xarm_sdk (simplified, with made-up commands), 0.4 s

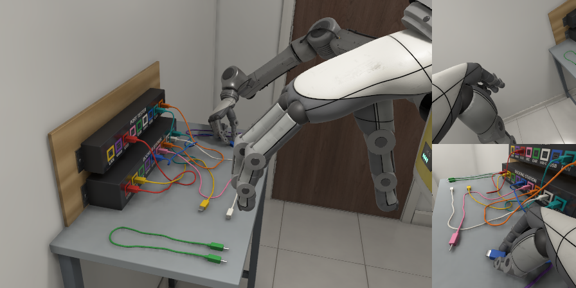R 564 -443 16, -37 43 -82, 76 65 -1, 2, tips 16 37 134, 17 64 135, 7 47 79, -11 44 70. L 462 402 397, 0 0 -100, -100 0 0, 104, tips 9 10 133, 25 -112 135, 6 -113 135, -11 -113 131. Base. Camera 535 696 585, 6 -89 -46, -100 -8 4
right.set_servo_cartesian([563.7, -442.7, 15.9, -179.6, -34.5, 130.7])
right.set_gripper_position(20)
right.move_thumb(16.3, 36.9, 134.3)
right.move_index(17.4, 63.9, 134.9)
right.move_middle(6.9, 47.2, 78.7)
right.move_ring(-10.6, 43.8, 69.9)
left.set_servo_cartesian([462.3, 401.9, 396.7, 179.9, 0.1, -90.0])
left.set_gripper_position(850)
left.move_thumb(8.8, 9.9, 133.1)
left.move_index(24.9, -112.5, 134.8)
left.move_middle(6.5, -112.6, 135.3)
left.move_ring(-11.4, -113.2, 131.3)
base.move(0.0, 0.0, 0.0)

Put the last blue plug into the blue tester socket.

right.set_servo_cartesian([564.0, -447.3, 21.5, -179.8, -34.5, 130.7])
right.set_gripper_position(0)
right.move_thumb(18.5, 61.0, 124.9)
right.move_index(21.0, 40.9, 124.8)
right.move_middle(6.9, 47.2, 74.3)
right.move_ring(-10.6, 43.8, 65.6)
left.set_servo_cartesian([462.5, 401.8, 396.8, 179.9, 0.0, -90.0])
base.move(-0.1, 0.0, 0.0)
